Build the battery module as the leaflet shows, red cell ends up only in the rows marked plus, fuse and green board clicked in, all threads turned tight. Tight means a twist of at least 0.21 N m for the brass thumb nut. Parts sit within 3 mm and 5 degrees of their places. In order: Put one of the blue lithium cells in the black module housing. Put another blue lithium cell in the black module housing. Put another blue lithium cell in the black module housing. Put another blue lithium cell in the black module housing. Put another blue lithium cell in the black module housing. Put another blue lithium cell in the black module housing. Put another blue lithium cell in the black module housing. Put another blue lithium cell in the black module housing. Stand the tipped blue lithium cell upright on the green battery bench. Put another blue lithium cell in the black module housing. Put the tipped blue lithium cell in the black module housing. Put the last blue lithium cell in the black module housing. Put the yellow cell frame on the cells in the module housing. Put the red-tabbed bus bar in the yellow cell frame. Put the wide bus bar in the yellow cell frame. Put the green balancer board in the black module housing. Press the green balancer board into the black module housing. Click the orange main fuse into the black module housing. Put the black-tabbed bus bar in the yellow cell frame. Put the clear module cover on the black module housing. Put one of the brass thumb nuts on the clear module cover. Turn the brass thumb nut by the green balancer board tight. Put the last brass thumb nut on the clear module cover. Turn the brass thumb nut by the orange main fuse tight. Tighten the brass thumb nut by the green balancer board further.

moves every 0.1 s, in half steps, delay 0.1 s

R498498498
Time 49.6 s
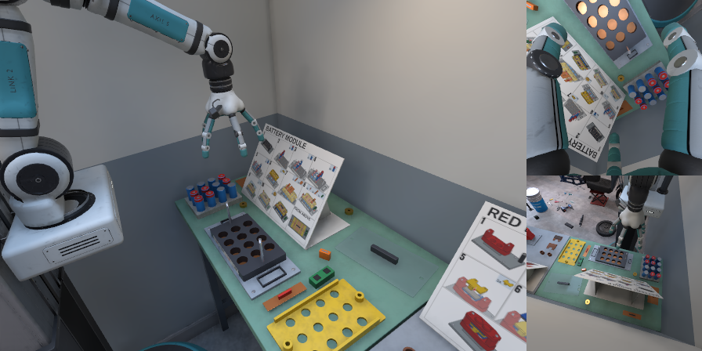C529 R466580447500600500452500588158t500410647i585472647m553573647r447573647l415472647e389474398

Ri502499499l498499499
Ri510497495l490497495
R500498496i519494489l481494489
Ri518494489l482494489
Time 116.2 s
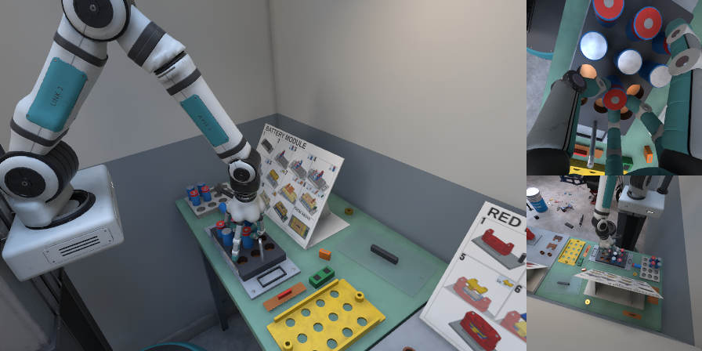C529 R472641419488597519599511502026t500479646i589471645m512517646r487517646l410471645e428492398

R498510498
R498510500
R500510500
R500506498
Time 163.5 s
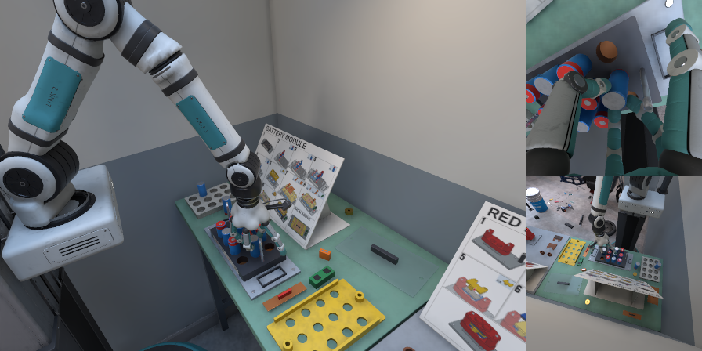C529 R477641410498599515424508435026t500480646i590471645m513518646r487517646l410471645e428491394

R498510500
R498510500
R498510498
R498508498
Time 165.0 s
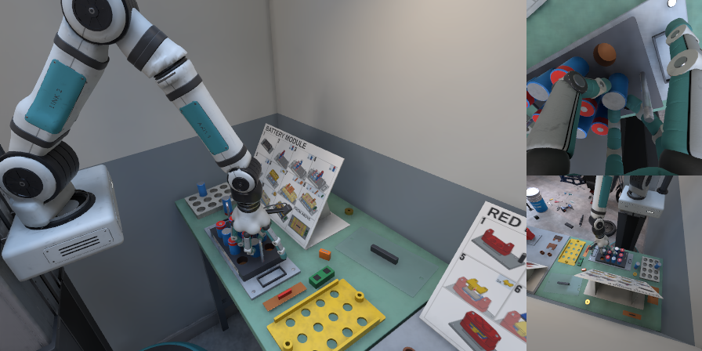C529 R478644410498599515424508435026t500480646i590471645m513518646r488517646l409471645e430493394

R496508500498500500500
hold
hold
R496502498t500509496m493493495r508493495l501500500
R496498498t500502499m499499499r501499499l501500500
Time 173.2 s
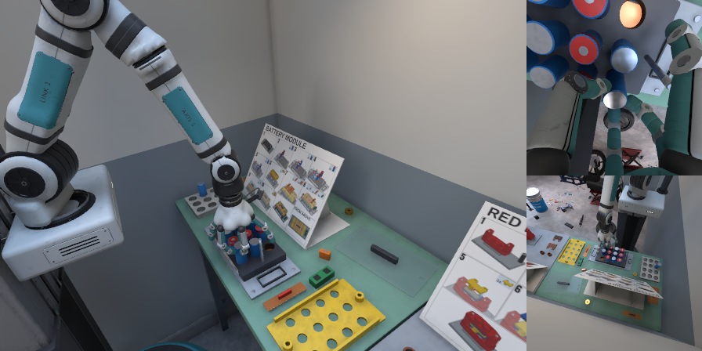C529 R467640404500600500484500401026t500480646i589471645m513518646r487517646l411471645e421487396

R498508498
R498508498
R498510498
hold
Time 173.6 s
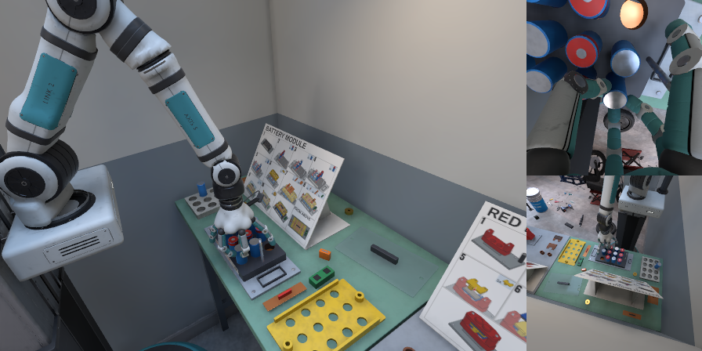C529 R467643404500600500484500401026t500480646i589471645m513518646r487517646l411471645e424489397

hold
Rr511488492
R498500500
Rt500514493m491490493r510489493
Rt500506497m496495497r505495497
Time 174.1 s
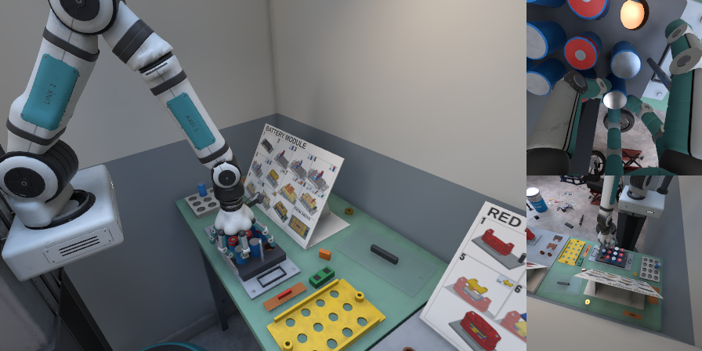C529 R468643404500600500484500401026t500480646i589471645m513518646r487517646l411471645e424489397

R498496498t500499500m499500500r499500500
R498494498m500501500
R498494498r500501500
R498482500t500500499m500501500r500501500
R498464500t500499499m501501499r499501499
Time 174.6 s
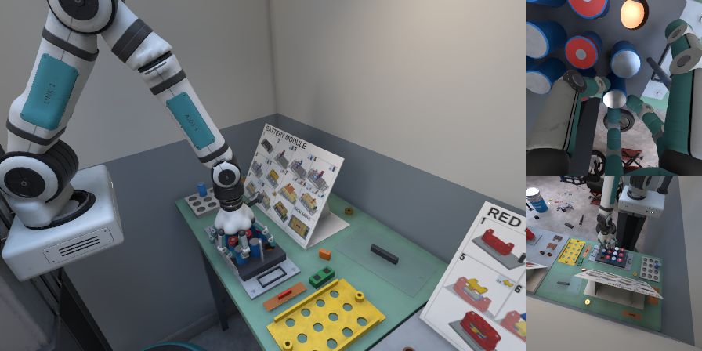C529 R467642404500600500484500401030t500478646i589471645m514520646r486519647l411471645e423488396

R491452513502496500500t500494500i504499498m503505500r497504500l496499498
R483450532502494500500t500492501i514495492m504505500r496506500l487496493
R468458559502490500500t500493501i516495491l484495490
R455468582504488502500i515495490l485495490
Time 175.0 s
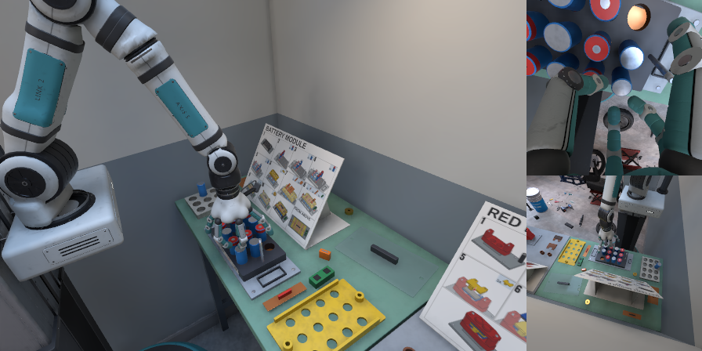C529 R465633409500600500487500401041t500472646i597469641m517524646r483523646l403469641e413482398

R450478595504486502500i511496491l488496491
R448488597504484502500i508497493l492497493
R446494597506484501500
R445498599506484501500
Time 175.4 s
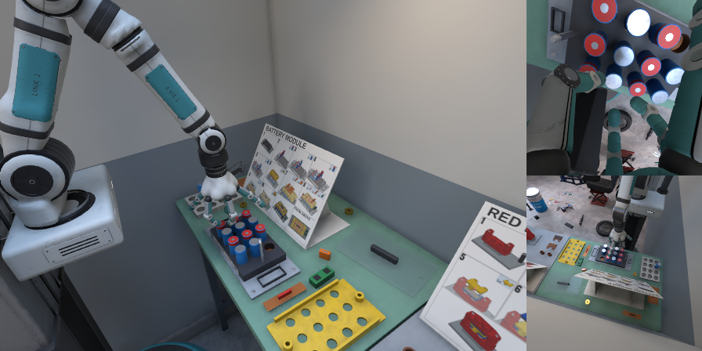C529 R456629428499600502497502400045t500469647i610464632m518525646r482525646l389464631e407480403

R447500599506486503500
R449502599506486503500i501500499l498499498
R449506599506484501500l495499496
R451510600506484501500
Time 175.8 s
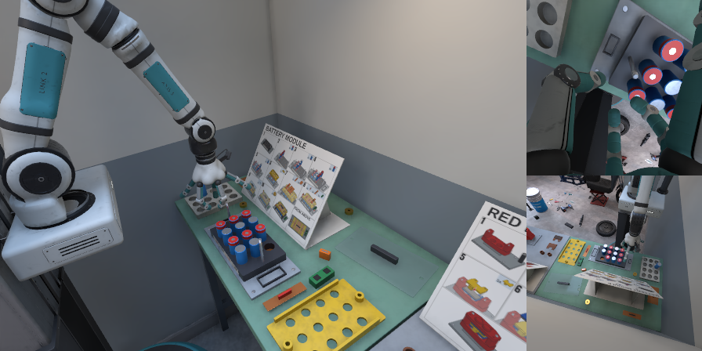C529 R445629449498600505508505400045t500469647i612463630m518525646r482525646l392465634e403481412

R451512600506484501500l496499496
R451514600506484503500l497499497
R453516600506484503500l497499497
R453516600506484501500
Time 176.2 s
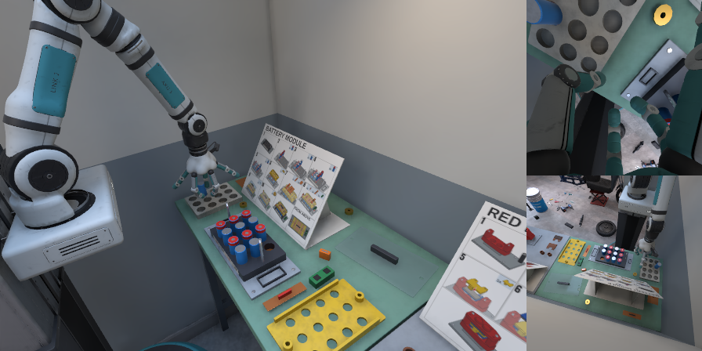C529 R435632471497600507520507402045t500469647i613464629m518525646r482525646l390465632e401484423

R454516598506486501500
R454516596508486501500
R461516580506488501500
R470512559504490500500
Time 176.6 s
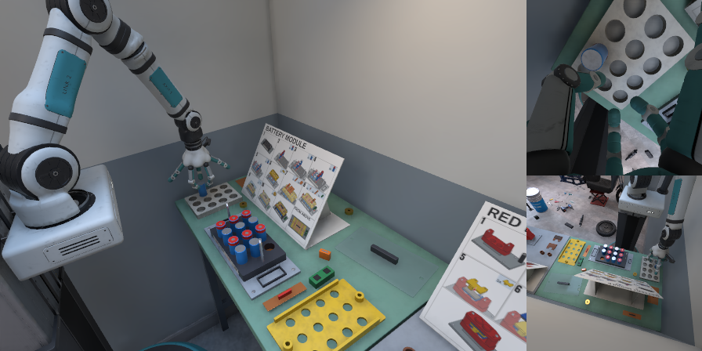C529 R424636496496599510532511406045t500469647i613464629m518525646r482525646l388464630e398492437

R483506532504494500500
hold
hold
R500498498
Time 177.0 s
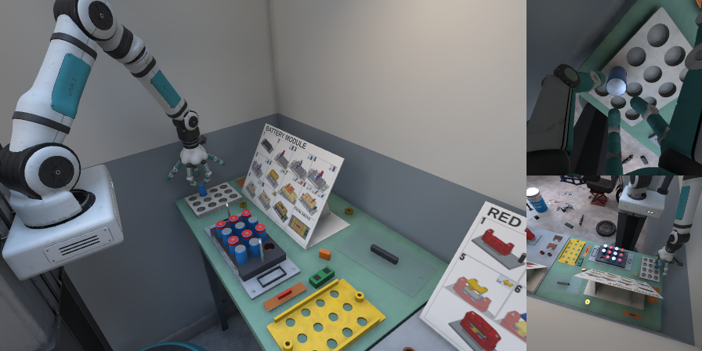C529 R421637502495599511535512407045t500469647i613464629m518525646r482525646l388464630e398493439

hold
R500500500t500502500m499499500r501498500l499499499
R502510500t500505500m498497500r503496500
R502520500500500498500
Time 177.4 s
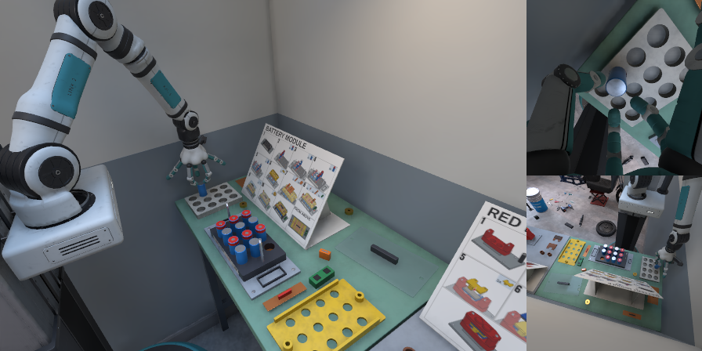C529 R421638502495599512535513407044t500470647i613464629m518524646r482524646l388464630e398494440

R502526500t500505500m498497500r503496500
R500524500t500505500m498497500r503496500
R498520498t500505500m498497500r503496500
R498512498500500500500t500505500m498497500r503496500
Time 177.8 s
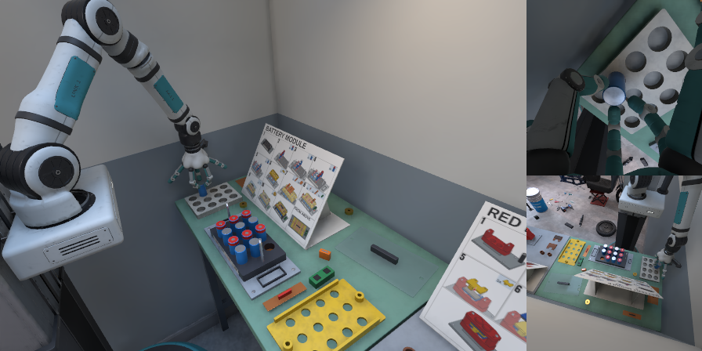C529 R421643503496599511535512407033t500477647i613464629m515521646r486520647l388463630e399497443

R500504498t500500499m498497500r500500499
Rt500499500m498497501
Rt500503499m500499500r502498499
Rt500511496i497501503m497496497r506493497l501501501
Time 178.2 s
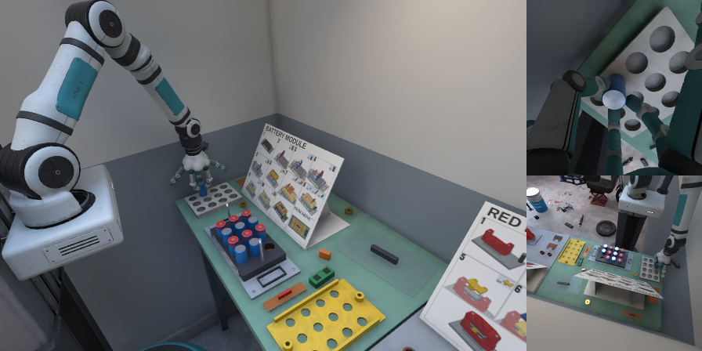C529 R422644503496599511535512407030t500477647i613464629m514518647r486519646l388463629e400498444

Rt500515493i494502505m494492494r508489495l505502505
Ri494502505l507502506
R498496498i494502505l506502505
R498490498i494502505l506502505
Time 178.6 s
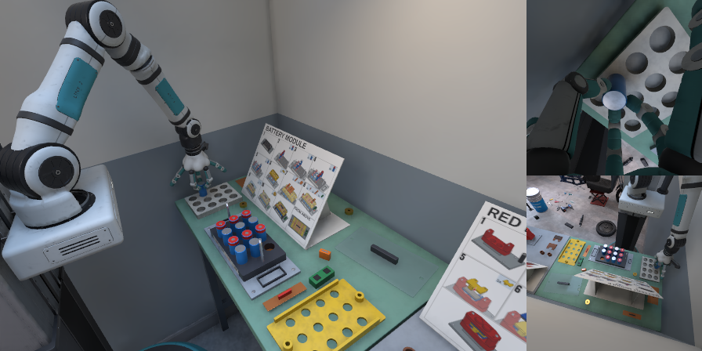C529 R421645503496599511535512407027t500480646i607465634m513518646r487518646l393465634e400498444

R500474498i494502504r507489494l506502505
R503460494i494502504m494492495l506502505
R510452485500496500500i494502504l504501503
R521452470500492500500t500514493i493502504m493491495r507488494
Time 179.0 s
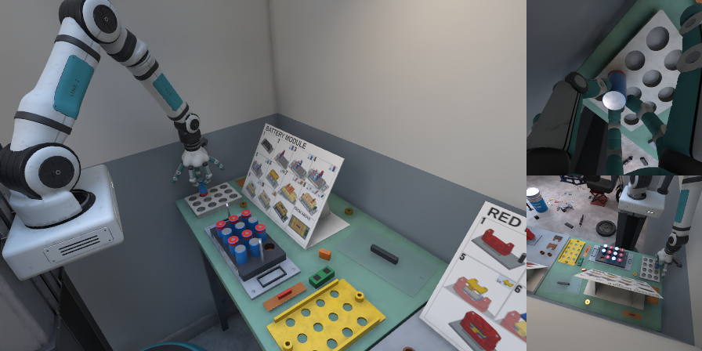C529 R422639502496599511536512407027t500480646i600468639m513518646r487519647l399467640e399495441

R542454448500488500500t500516492i493502504m492490494r508486493
R558460430498484500500t500517490i493502504m491488492r509485491
R567468418498480500500t500517490i494502503
R569474415498478500500
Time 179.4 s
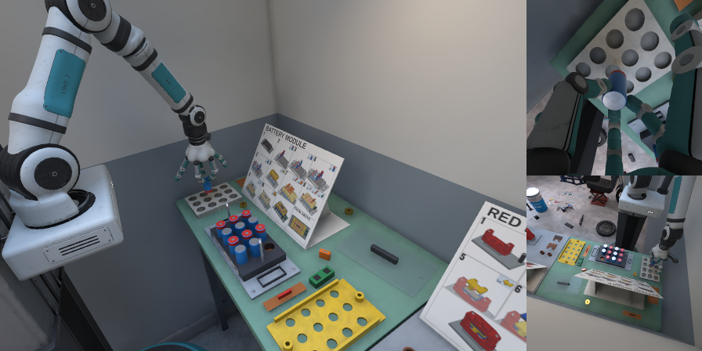C529 R433630488495599510547512412027t500481646i591470644m513518646r487518647l401467640e401487429

R569476413498478498500
R569480413498478498500
R571482413498478500500
R571482413498478500500
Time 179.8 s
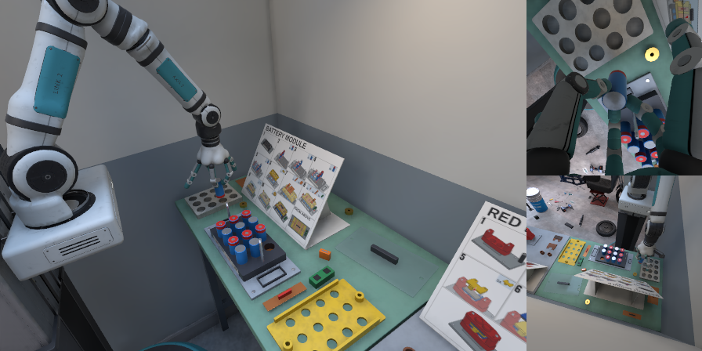C529 R449625470493599509561511421027t500481646i589471645m513518646r487518647l401467640e406484419

R569482413498478498500
R568484411498480498500
R566486410498480500500
R566486408498480500500
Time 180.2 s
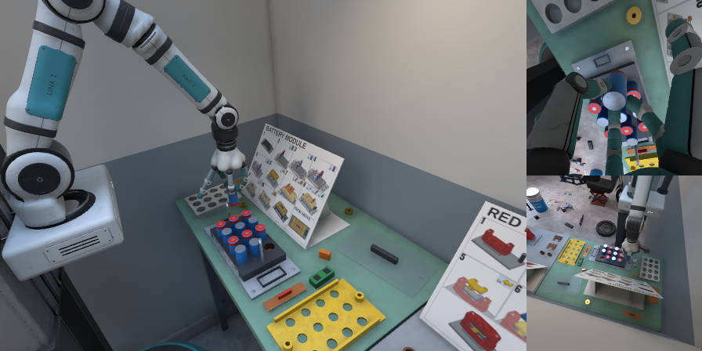C529 R463622451492599507572511432027t500481646i589471645m513518646r487518647l401467640e410484411

R566488406498480500500
R566488408498480498500
R564492408498478500500
R560500410498478500500
